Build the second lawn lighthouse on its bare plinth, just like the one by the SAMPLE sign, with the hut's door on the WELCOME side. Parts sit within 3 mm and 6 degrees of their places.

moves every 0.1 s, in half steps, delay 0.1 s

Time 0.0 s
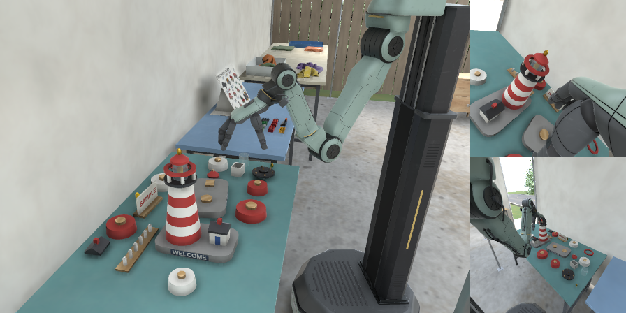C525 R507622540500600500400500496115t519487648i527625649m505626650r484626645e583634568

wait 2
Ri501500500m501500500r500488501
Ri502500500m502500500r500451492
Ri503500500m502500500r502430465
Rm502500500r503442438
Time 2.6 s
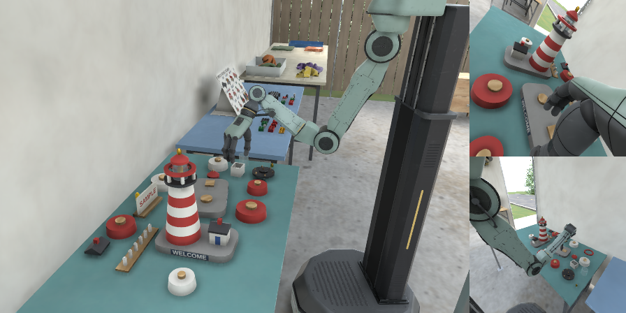C525 R504662604500600499433500426073t520511649i531603650m508602650r487548579e594641601

R498544595501470502500
R503536597503470500500
R505532597503472500500
R507536596503472500500
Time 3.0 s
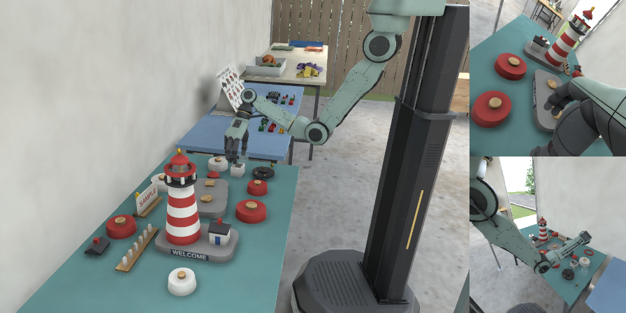C525 R504670623500600499449499414074t520510649i530603650m508603650r487548580e587636612

R507542575502478499500
R504546546502486499500
R502536522
hold
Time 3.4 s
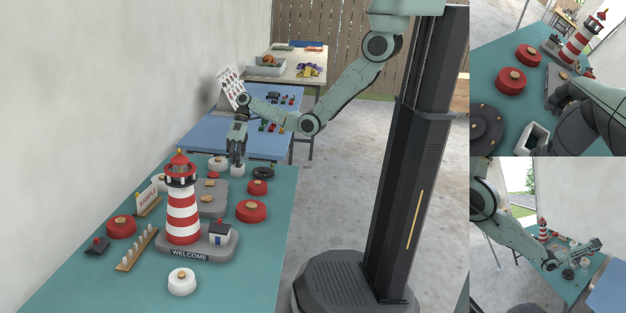C525 R505680639501600499464499407074t520510649i530603650m508603650r487548580e581630621

R500502500501500502500
hold
hold
R498502501
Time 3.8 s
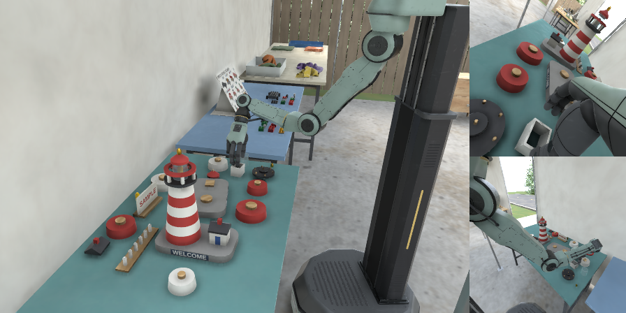C525 R505682640500600500465500406074t520510649i530603650m508603650r487548580e581630621

R497506503
R495514504501498502500
R498524501
R500530500500500500500
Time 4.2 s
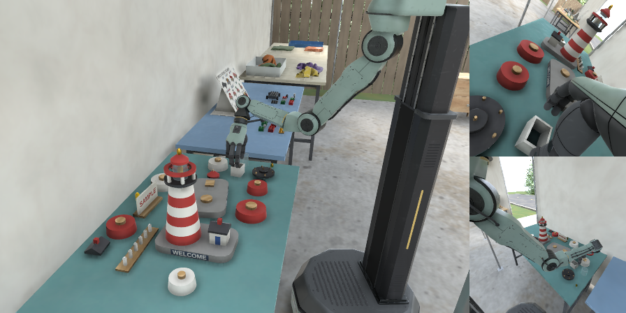C525 R504684641499600500466500406074t520510649i530603650m508603650r487548580e581629622

R500532500
R501524502t500504500i500497500m500496500
R501516502t500505500i500496500m500495500
R500508500i500496500m500495500
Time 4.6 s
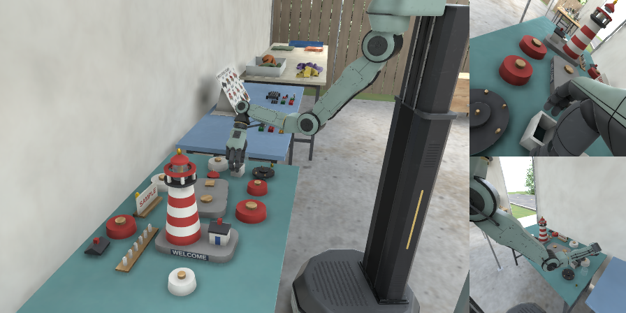C525 R504690641500600500465500406073t520510649i530602650m508602650r487548580e580629622

Rt500504500i500495500m500495500
Rt500504500i500495500m500495500
Ri500495500m500495500
Rt500504500i500495500m500495500
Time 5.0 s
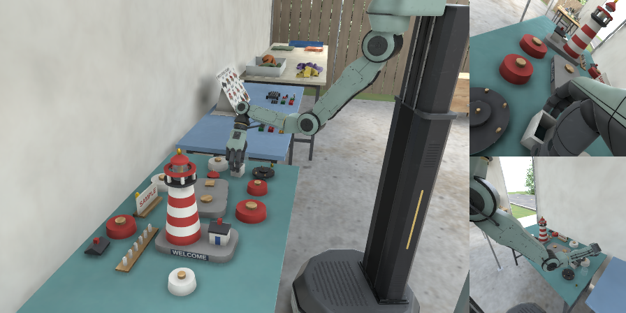C525 R504691641500600500465500406059t520517649i530595650m508594650r487548580e580629622

Rt500504500i500495500m500495500
Rt500499500i500495500m501500500
Rt500503500i500499500m500499500
Rt500508499i500498499m500497499r500500498
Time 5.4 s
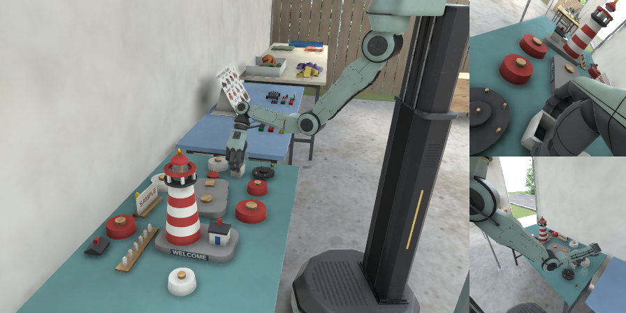C525 R504691641500600500465500406056t520516649i531591650m508592650r487548580e581629622

Rt500512498i500497499m500495498r500500496
Ri500496499
Rt501511499i499494500m500494499r500500496
Rr500500497
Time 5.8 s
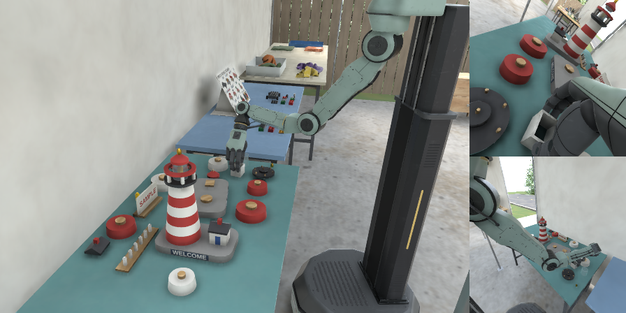C525 R504691641500600500465500406054t520519648i531591650m508591650r487548576e581629622

R500490500r500500497
R500478500r500501497
R499474496500508500500
R496476493500518500500i500495499r500501497
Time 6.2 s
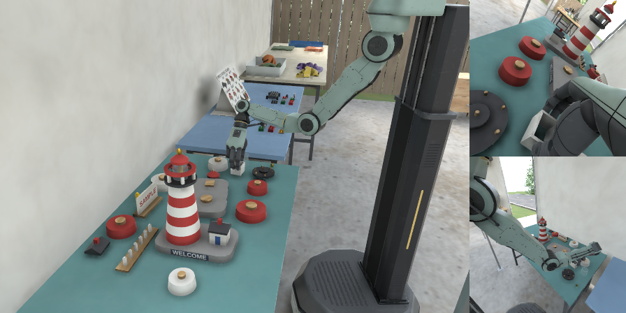C525 R504688641500600500465500406054t520518649i530591650m508591650r487549572e581630622

R495480488500526500500
R493482485500532500500r500501497
R492486484500534500500
R490486485500536500500
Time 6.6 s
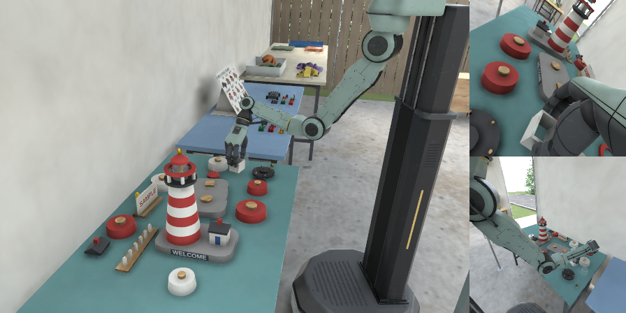C525 R503683638500600500445500416054t520518649i531591650m508591650r486550569e585633618

R492488484500536500500r500501499
R492490484500536500500
R492490484500536500500
R492490484500536500500
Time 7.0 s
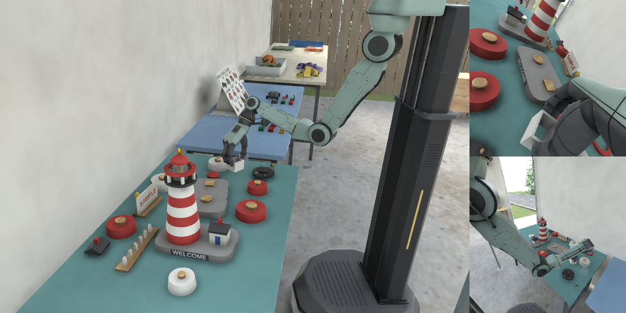C525 R501681634500600500424500435054t520518649i531591650m508591650r486551567e591637613

R492492484501536502500
R492492484501536502500
R492492484498534501500
R492492484498534501500
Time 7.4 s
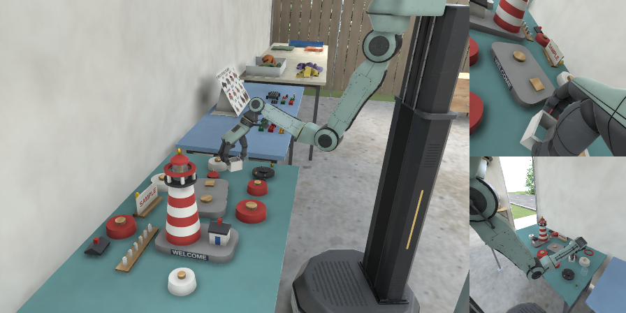C525 R499679631500600500409500458054t520518649i531591650m508591650r486551567e596641607

R491492486500536500500
R490492485501536502500
R490492485501536502500
R490492485500536500500
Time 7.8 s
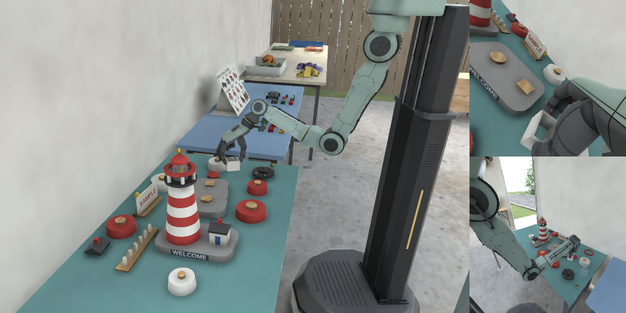C525 R497677628500600500402500481054t520518649i531591650m508591650r486551567e600643602

R489492483500536500500
R487496482500536500500
R486496483500536500500
R486496483500536500500
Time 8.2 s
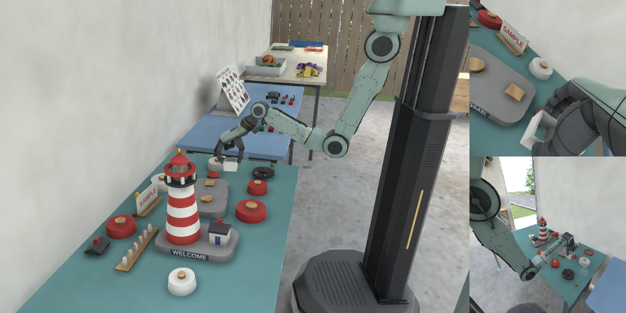C525 R494676624500600500401500513054t520518649i531591650m508591650r486551567e602644598

R485496482500536500500
R483496483500536500500
R483496483502536499500
R483498483502534499500
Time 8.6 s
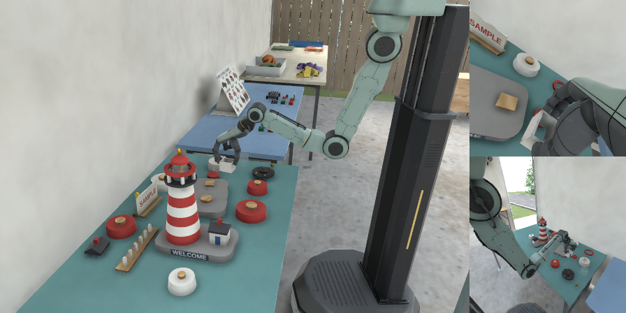C525 R491675620500600500408500540054t520518649i531591650m508591650r486551567e601643595

R485498482500534500500
R485498482501536502500
R482496481501536502500
R482498481500536500500
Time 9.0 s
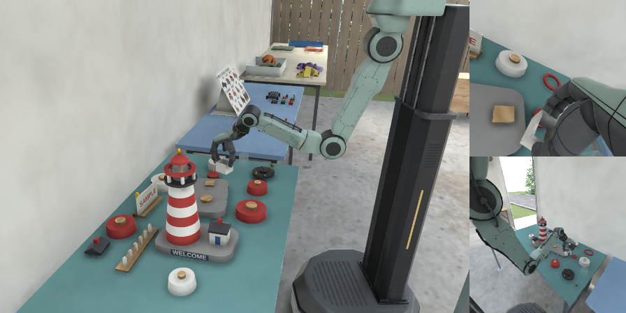C525 R487674616500600500423500563054t520518649i531591650m508591650r486551567e596642592

R483498483499536498500
R483498483500536500500
R483498483500536500500
R485500482500536500500
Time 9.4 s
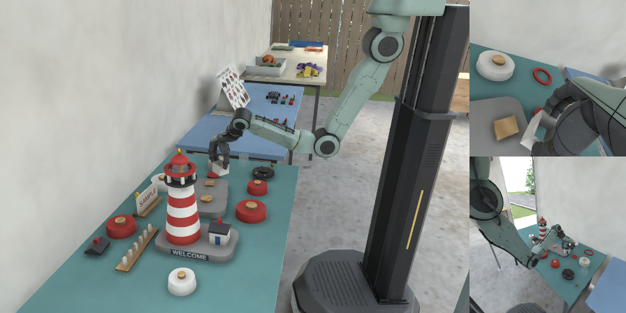C525 R483674613500600500443500582054t520518649i531591650m508591650r486551567e588639590

R483500483500536500500
R483500483500534500500
R483500483499534498500
R483504483499536498500
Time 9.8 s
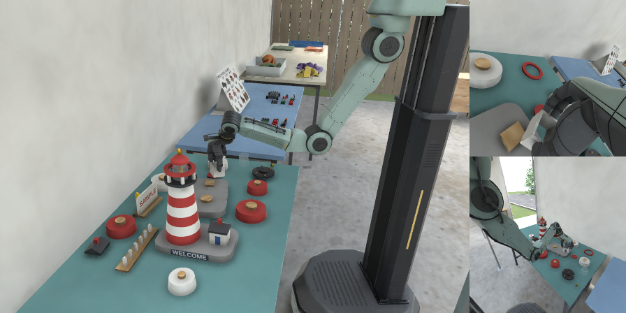C525 R480674609500600500465500594054t520518649i531591650m508591650r486551567e579635586

R482506481500536500500
R482508481502536499500
R486512486502530499500
R490518488500524500500
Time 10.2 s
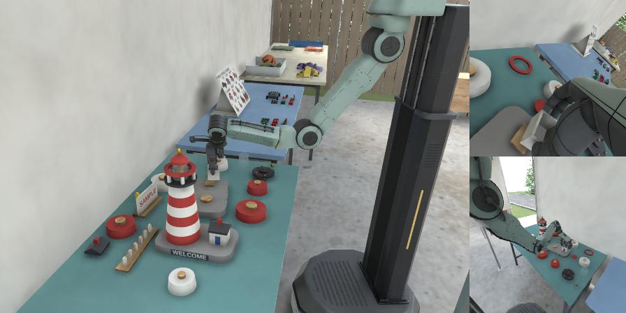C525 R476676605500600500495500600054t520518649i531591650m508591650r486551567e568628583

R495516494498514501500
R499508498
R500500500500502500500
hold
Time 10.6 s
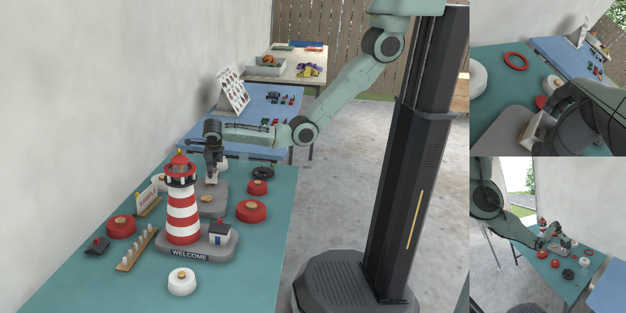C525 R475679604500600500504500600054t520518649i531591650m508591650r486551567e564624582

hold
R494502499499498498500
R484500500
R484498500
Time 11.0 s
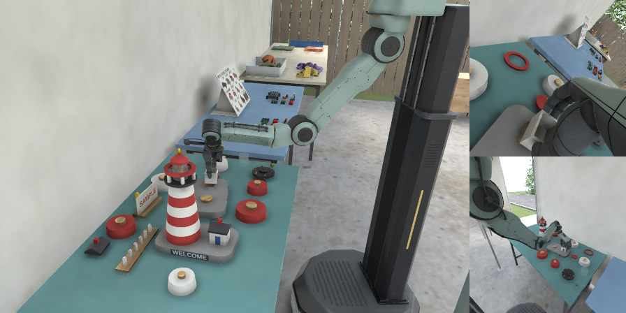C525 R474679603500600500504500600054t520518649i531591650m508591650r486551567e563624582

hold
hold
R500500500
R500506500
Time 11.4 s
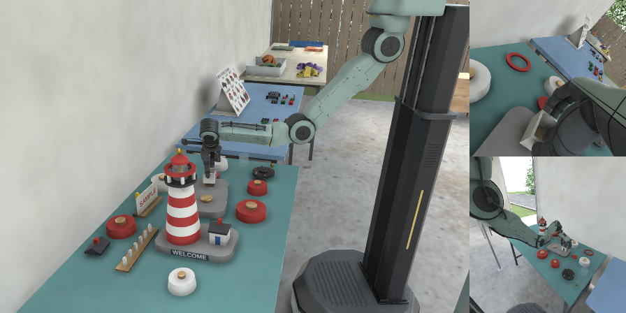C525 R472678603501600500504500600054t520518649i531591650m508591650r486551567e561622582

R501512502503498500500
R501516502
R502516499
R500514500
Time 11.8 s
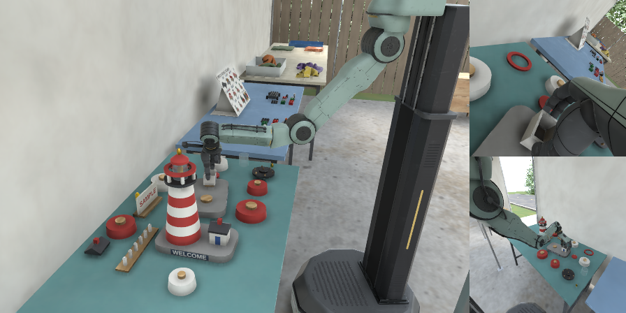C525 R472681604501600501503499600054t520518649i531591650m508591650r486551567e561622582

R500514500
hold
hold
R500500500
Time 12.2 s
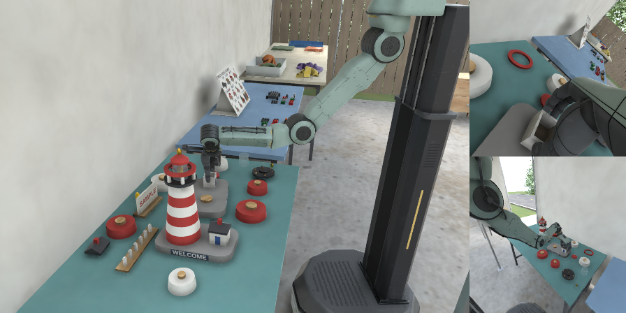C525 R472684604500600501503499600054t520518649i531591650m508591650r486551567e561622582

hold
Rt501508499i499496499m500496499
R500498500t500503500i500499500m500499500
Rt500499500i500501500m500501500
hold
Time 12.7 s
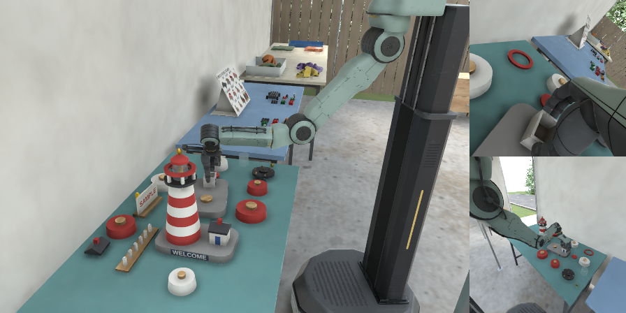C525 R472683604500600501503499600055t520517649i531592650m508591650r486551567e561622582

Rt500499500i500501500m500501500
Rt500499500i500501500m500501500
Rt500497500i500503500m500503500
Rt500494500i500507500m500507500r500499503
R500496500t500494500i500508500m500508500r500497507
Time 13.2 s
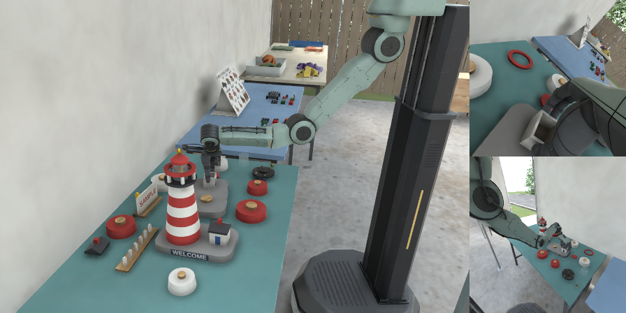C525 R472683604500600501503499600059t520515649i531593650m509593650r486551567e561622582

R500486500t500497500r500497508
R500474500r500499507
R500460500r500500505
R500450500r500500504
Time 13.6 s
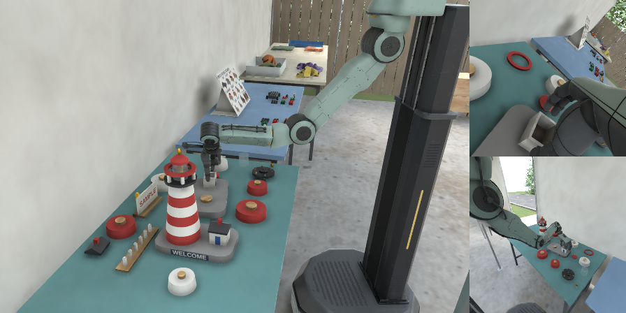C525 R472681604501600501503499600072t520510649i531601650m509601650r487548575e561622582

R500452500
R500464500
R500480500
hold
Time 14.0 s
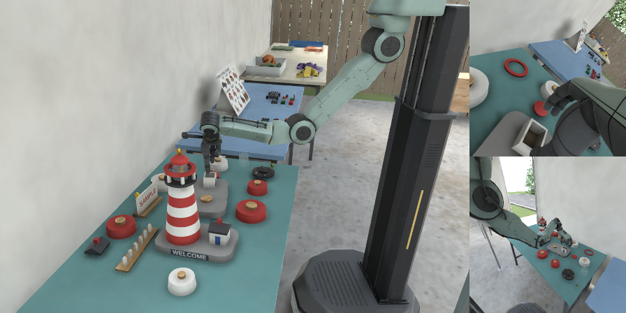C525 R472671604500600501503499600072t520510649i531601650m509601650r487548580e561622581

hold
hold
Rt500499500i500502500m500499499
Rt499495501i497508501m499486495
Rt500486501i494515501m498464477
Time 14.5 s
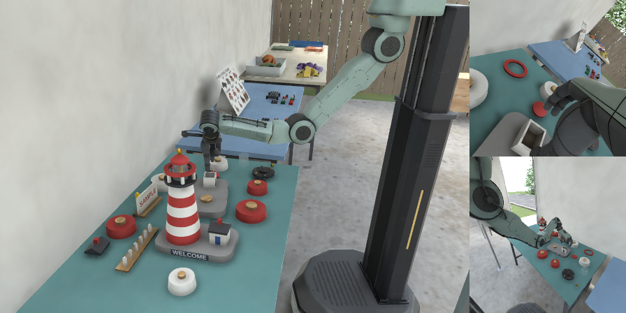C525 R472670604500600501503499600072t520510649i531602650m509601650r487548580e561622581

Rt500481500i491519499m499457456
Rt501483498i493511498m500469453
Rt500490498i495507498
Rm501497488
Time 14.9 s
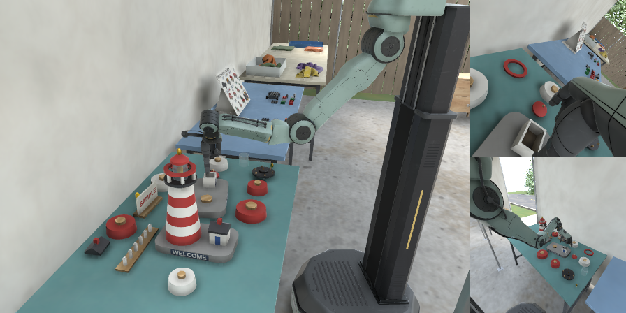C525 R472670604500600501503499600080t520489648i521622649m507553601r487548580e561622581

Rm501499493
Rm500501494
R508498491500496500500t500503501i500492501
R524492475500490500500t500507501i500489501
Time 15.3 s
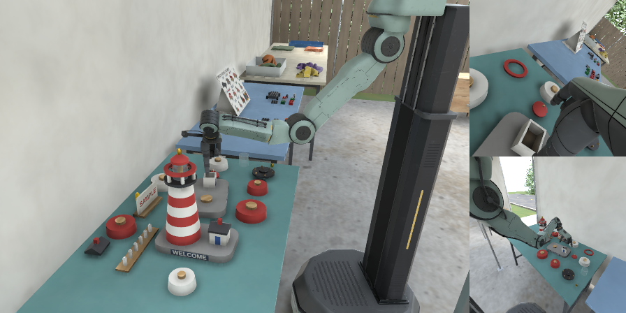C525 R473670603500600501503499600083t520487647i520624649m508552590r487548580e561622581

R542496457500482500500t500510501i500489501
R561508439500474500500t500511500i500491500
R570518428500470500500t500510500i500491500
R574522426500470500500t500510500i500490499
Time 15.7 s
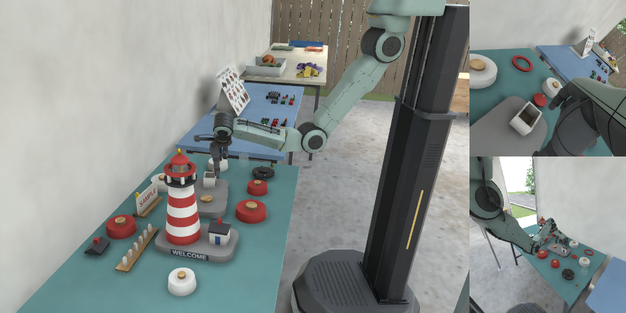C525 R483670593500600501487499599063t520499649i520609650m507553589r487548580e571630579

R572524424499468498500t500510500i500490493
R571526425499468498500t500510496i501489487
R569526427499472498500t500510489i500495492
R569528430499476498500t501510484i500497492
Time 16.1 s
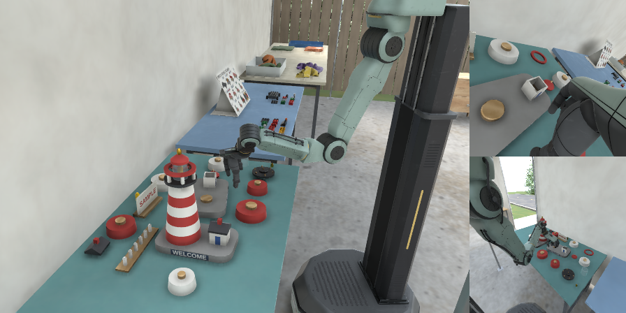C525 R499675576500600501464499593042t520513647i521594640m507553589r487548580e591639576

R565534431499478498500t502508493i500499500
R563540432497482500500t500507502i502489493m500499498r500500498
R552546444497486500500t500500498i501498496m500499500r500501500
R535550463499492498500t500502496i500499500r500500499
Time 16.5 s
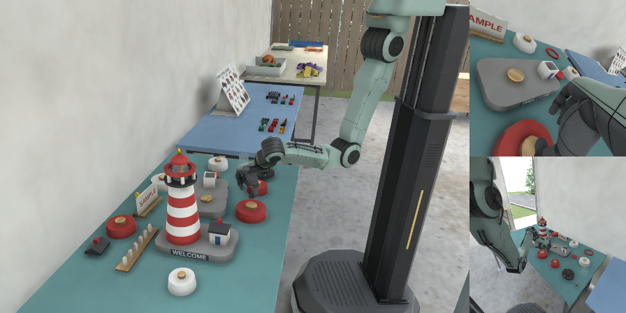C525 R512682562500600501451499587030t521522637i521590636m507553589r487548579e605644577

R516540482499496498500t500508493i500497502m501500497r500500497
R505518493t500498496i500502499m500501501r500500501
Rt500499501i500499498m500501500r500500501
Rt501502501i501496497m500500498r500500498
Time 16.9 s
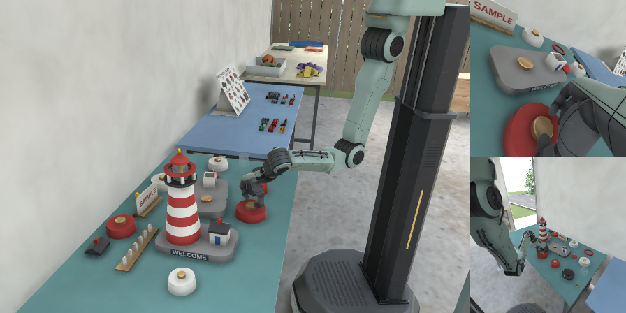C525 R516690557500600500447500585026t521525631i522588634m508552588r487549578e609645578

Rt500497499i500503499m500500501r500500501
R500510500t500496498
R500526500
R500530500t501502497i501497498
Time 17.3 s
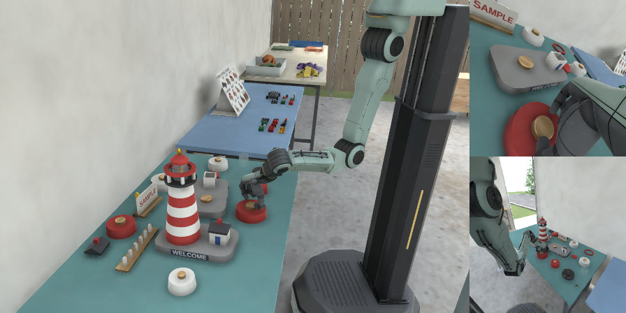C525 R517691557500600500447500585031t521522631i522591632m508553589r487548579e609645578

R500520500t501505497i501495498
R500508500
Rt500498500i500496500
R500502500i500495501
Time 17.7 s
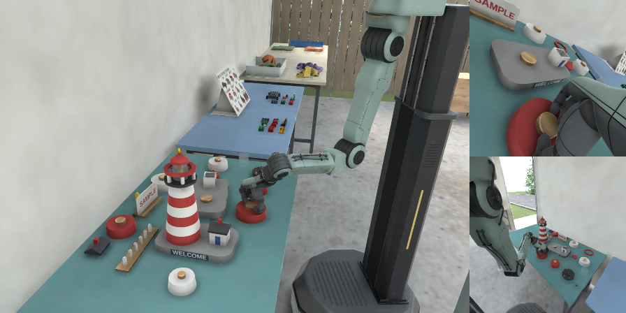C525 R517695557500600500447500585026t522525629i523586630m508553589r487549580e610645578

hold
Rt500503500i500498499
Rt500510498i501493497m500500497r500500497
Rt501516496i502488494m500500496r500500496
Rt501516496i502486494
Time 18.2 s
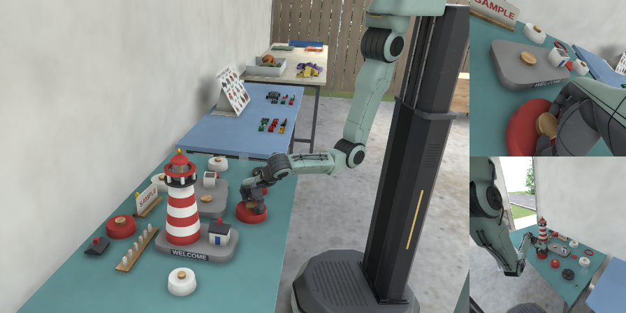C525 R517695557500600500447500585024t522525629i523583630m508553589r487549579e610645578

Rt502517495i503483494m500500496r500500497
Rm500500496r500500497
Rm500500496r500500497
Rm500500496r500501497
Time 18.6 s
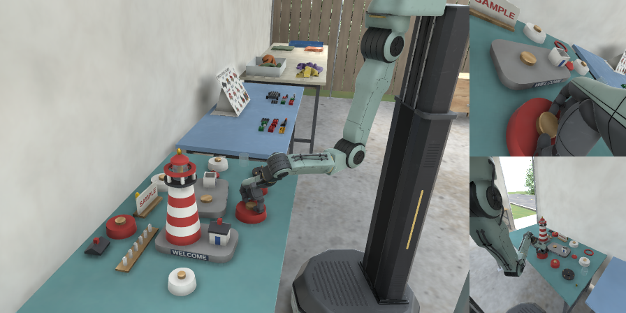C525 R517695557500600500447500585023t522526629i523583630m508553583r487549574e610645578

Rm500500496r500501497
hold
Rm500501497r500501497
hold
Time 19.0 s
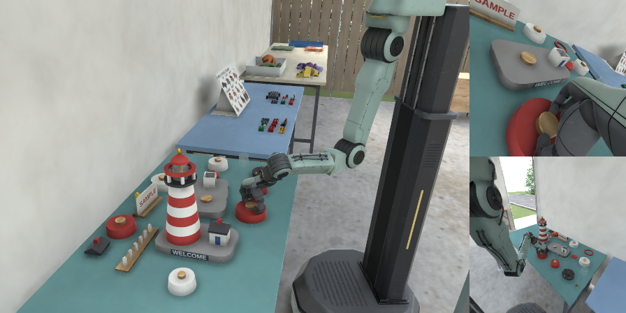C525 R517695557500600500447500585023t523527629i523583630m508553578r487550571e610645578

hold
R500486500m500500499r500501498
R496468501
R476444509500496500500
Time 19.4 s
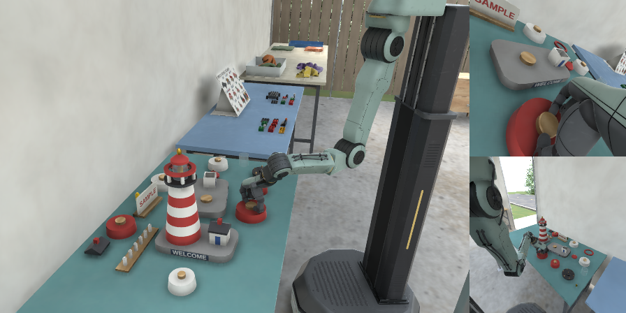C525 R517694557500600500447500585023t523527629i523583630m508554576r486551568e610645578

R457430517500494500500
R430438522500490500500
R408458527500488500500
R398472530500488500500
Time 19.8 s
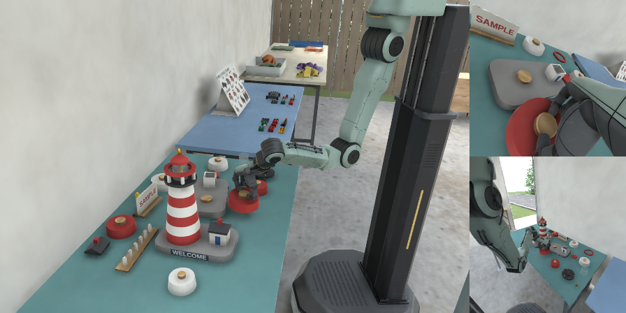C525 R507681560500600500443500582023t523526630i523582630m508554576r486551567e603643576

R395480530500488500500
R396488532501488502500
R400498534500490503500
R422514526500492503500
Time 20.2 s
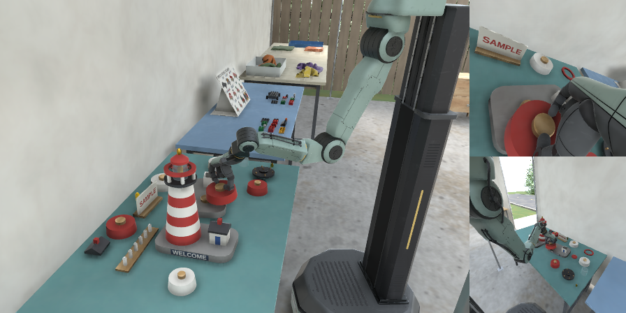C525 R485677567501600500436501577022t523527630i523582631m508554576r486551567e586637574

R450526515500494503500
R477520506
hold
hold
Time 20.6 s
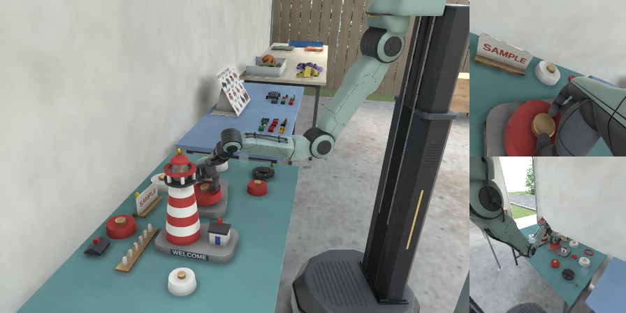C525 R472681571501600500432501574022t523527630i523582631m508554576r486551567e578633575

R503502500
R501500502500500503500
R504492505491500510500
R508486506481500518500
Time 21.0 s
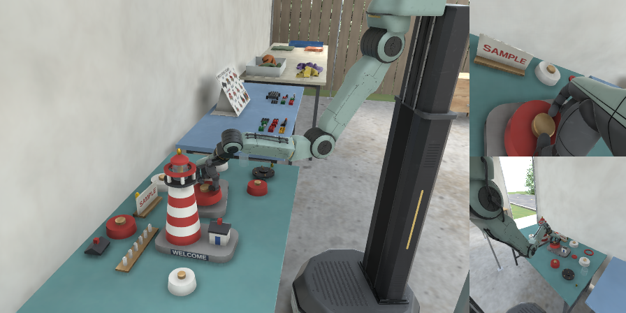C525 R472681571500600500432500574022t523527630i523582631m508554576r486551567e579634575

R508490506487500513500
hold
R499498498498500501500
hold
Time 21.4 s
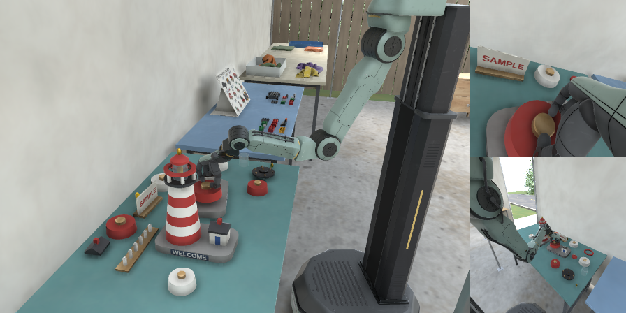C525 R473679572491599491432500574022t523527630i523582631m508554576r486551567e584637578

hold
hold
hold
R501508502
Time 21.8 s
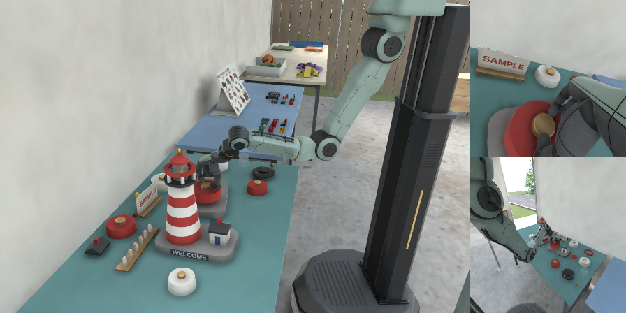C525 R473679572491599491432501574022t523527630i523582631m508554576r486551567e584637578

R501518502499498498500
R501520502t501516493
R501518502
R501518502
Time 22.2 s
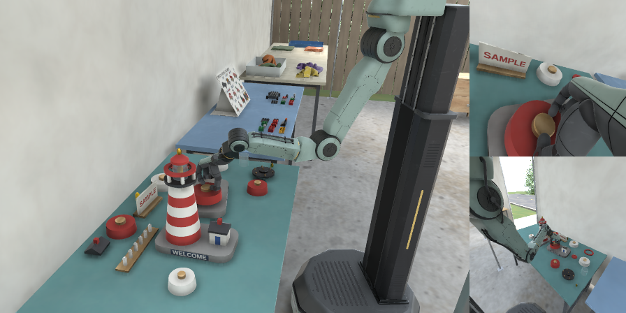C525 R473682572492599490432502573022t522527630i523582631m508554576r486551567e585637579

R500516500
R500510500
hold
hold
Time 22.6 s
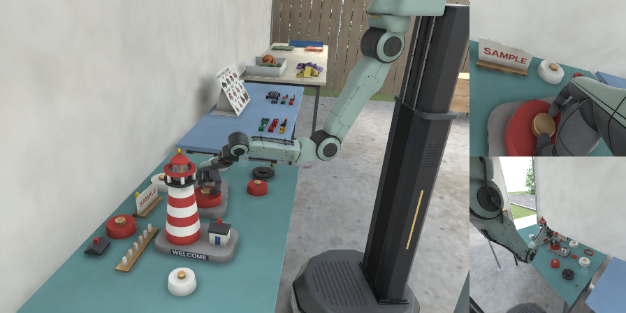C525 R473686572491599490432501573022t522527630i523582631m508554576r486551567e585637579

Rt501513496i502488495
Rt500504499i501496499
Rt500499500i500501500
hold
R500498500t500498500
Rt500498500i500503500m500499502r500499502
Rt499496500i499506500m500499507r500498506
